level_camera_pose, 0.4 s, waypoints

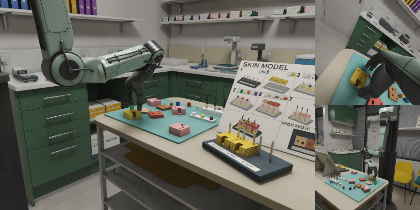R -101 280 1015, 0 100 -1, -54 1 84, 73, tips 19 10 149, 31 102 150, 8 102 150, -13 48 80. Base. Camera 347, 0 27 96, 100 -1 0
R475570504500600499446501584073t500500500i500500500m500500500r500500500 B500500500

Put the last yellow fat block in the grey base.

R475572504500600500446500584074i500501500m500501500r500500499
